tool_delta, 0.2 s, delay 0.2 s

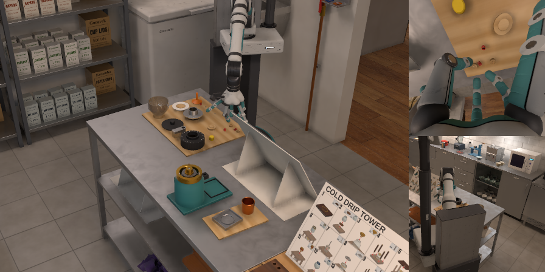R 142 1274 2146, 0 100 1, 59 0 80, 37, tips 0 -26 147, 113 -37 129, 15 21 147, -16 22 146, -111 -36 131. Base. Camera 2146, 1 54 84, 100 -1 0

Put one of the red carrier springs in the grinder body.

R492525534501499501489t500507498i498501501m496494498r503495498l498499498 B500500500
